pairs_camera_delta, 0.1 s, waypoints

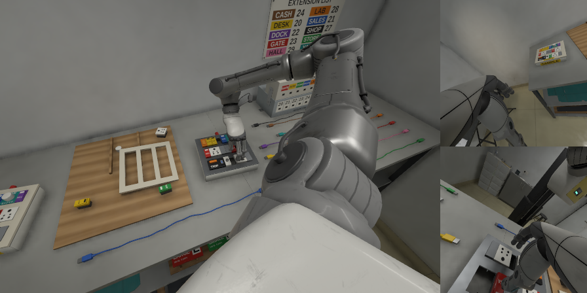R 68 10 756, 0 72 69, 18 68 -71, 73, tips 11 7 134, 25 96 136, 7 96 136, -11 44 71. L -622 453 21, 0 70 72, 79 44 -42, 104, tips 9 10 133, 25 -112 135, 6 -113 135, -11 -113 131. Base. Head -52 46. Camera 640, 0 -69 -72

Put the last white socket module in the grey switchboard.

R: position x=-7 y=-5 z=-2 rotation rx=-0.3 ry=+4.0 rz=+4.0 grip=+1 thumb thumb_x=+0 thumb_y=-1 thumb_z=+0 index index_x=+0 index_y=+0 index_z=+0 middle middle_x=+0 middle_y=+0 middle_z=+0 ring ring_x=+0 ring_y=+0 ring_z=+0 | L: position x=+1 y=+1 z=-1 rotation rx=+0.1 ry=-0.1 rz=+0.0 | base forward=+0 left=+0 turn_left=+0.0 | head pan=+0.1 tilt=+0.0
